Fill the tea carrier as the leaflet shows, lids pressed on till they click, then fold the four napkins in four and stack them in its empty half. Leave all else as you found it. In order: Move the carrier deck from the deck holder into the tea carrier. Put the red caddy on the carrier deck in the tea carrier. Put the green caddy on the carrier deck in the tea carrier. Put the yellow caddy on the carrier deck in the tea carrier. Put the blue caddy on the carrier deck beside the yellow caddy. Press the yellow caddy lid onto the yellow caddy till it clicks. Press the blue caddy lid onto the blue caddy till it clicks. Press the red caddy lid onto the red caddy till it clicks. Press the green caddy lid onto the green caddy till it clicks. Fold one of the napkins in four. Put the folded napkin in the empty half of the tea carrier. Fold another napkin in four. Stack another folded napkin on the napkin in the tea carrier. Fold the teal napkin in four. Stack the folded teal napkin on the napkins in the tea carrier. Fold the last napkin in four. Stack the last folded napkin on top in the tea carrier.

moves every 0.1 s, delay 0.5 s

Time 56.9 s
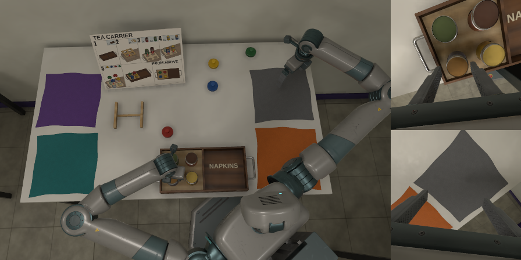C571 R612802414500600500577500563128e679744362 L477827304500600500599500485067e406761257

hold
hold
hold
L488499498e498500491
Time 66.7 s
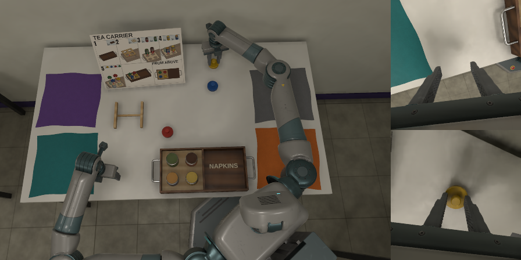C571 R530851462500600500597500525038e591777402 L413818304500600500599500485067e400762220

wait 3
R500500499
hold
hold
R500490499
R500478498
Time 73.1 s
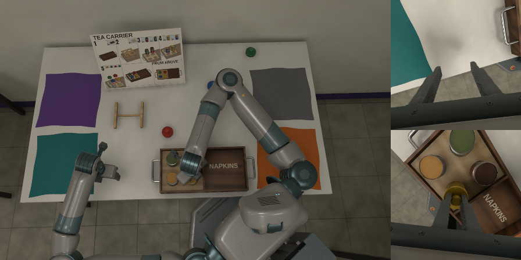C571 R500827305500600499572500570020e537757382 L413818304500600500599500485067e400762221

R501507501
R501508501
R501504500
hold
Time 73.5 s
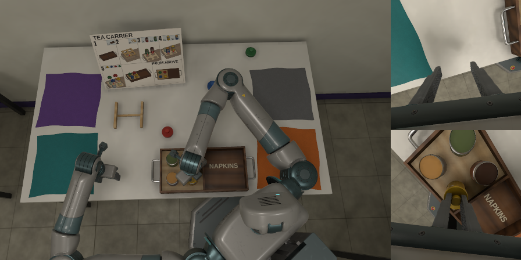C571 R500827305500600499572501570020e537758382 L413818304500600500599500485067e400762221

hold
hold
R502505500
R502507500
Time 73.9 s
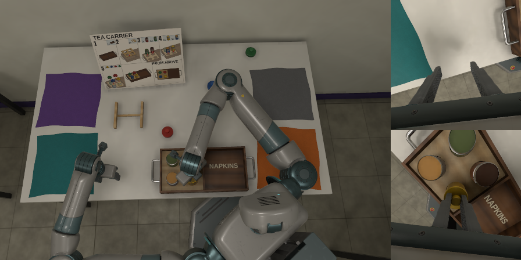C571 R500829305500600500572500569020e537759382 L413818304500600500599500485067e400762221

hold
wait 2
R501508500
R501509500
R501511500
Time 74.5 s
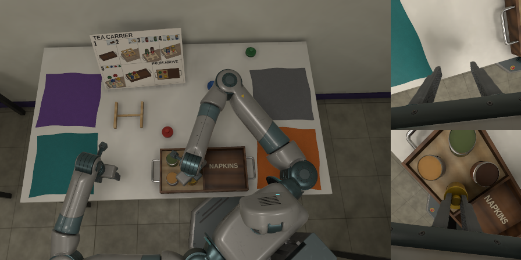C571 R500829305500600500572500569020e537759382 L413818304500600500599500485067e400762221

R501513500
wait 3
R502509500
R502506500
R502502500
R502498500
R502495500
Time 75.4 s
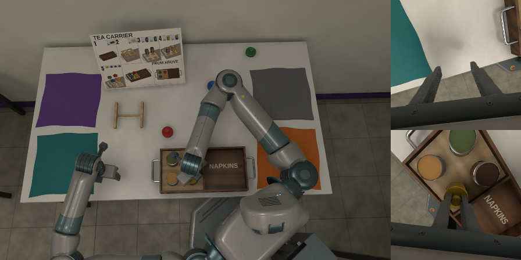C571 R500829305500600500572500569020e536759382 L413818304500600500599500485067e400762221

R502492500
R501491500
hold
hold
hold
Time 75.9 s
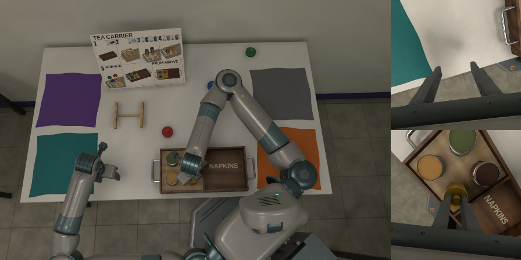C571 R500829305500600500572500569020e537759382 L413818304500600500599500485067e400762221

hold
R502502500
R502504500
R502506500
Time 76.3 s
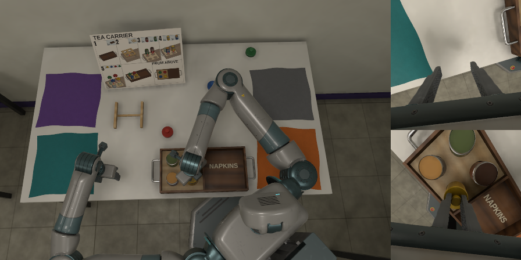C571 R500827305500600500572500570020e537758382 L413818304500600500599500485067e400761221

R501506500
hold
hold
hold
R501500500500500500520
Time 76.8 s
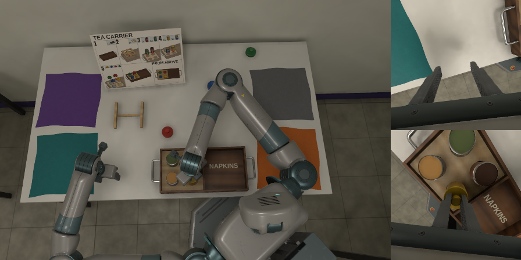C571 R500828305500600500572500569020e537758382 L413818304500600500599500485067e400761221

R501499500
hold
hold
hold
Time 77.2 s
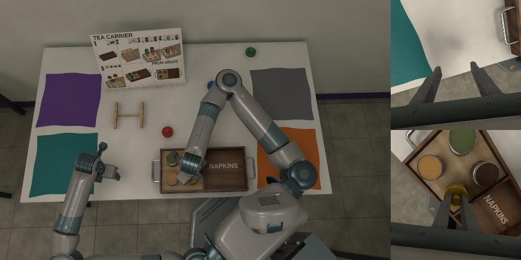C571 R500829305500600500572500569020e537759382 L413818304500600500599500485067e400761221

hold
R502499499
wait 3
R502490499
R502480501
R503469509
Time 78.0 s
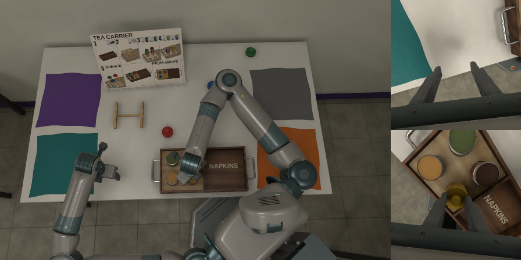C571 R500829305500600500572500569040e537759382 L413818304500600500599500485067e400762221

R506466521
R510474539
R513485554
R515494565
R516497569
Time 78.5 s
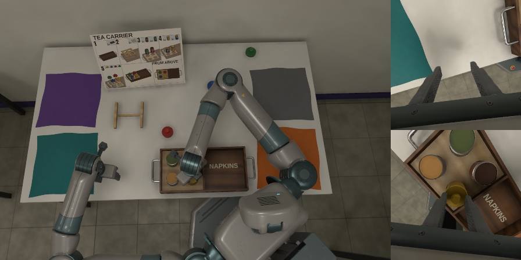C571 R501825305500600500572500570040e537757382 L413818304500600500599500485067e400762221

R517499570
R517499570
R517500570
R517501570
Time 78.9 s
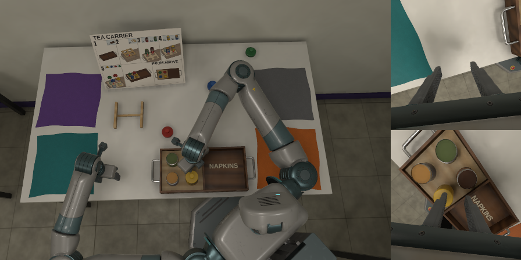C571 R503818318500600499572501570040e547753387 L413818304500600500599500485067e400762221

R517503570
R517504570
R517506570
R517509570e542510504
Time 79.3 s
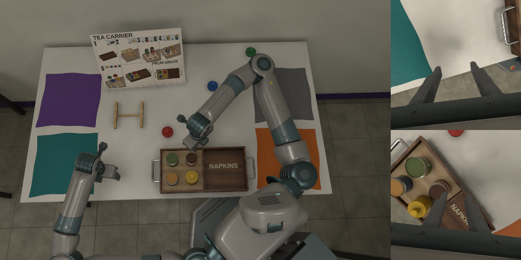C571 R508818340500600499572501570040e568756397 L413818304500600500599500485067e400762220

R517512569e540511503
R517514569e533510501
R516516568
R516517568
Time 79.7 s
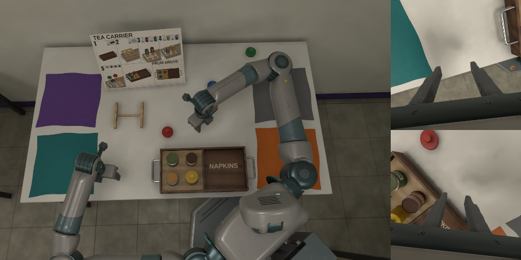C571 R513819363500600499572501570040e586760401 L413818304500600500599500485067e400762220

R516516568
R516517568
R516517568
R516518567e505507500
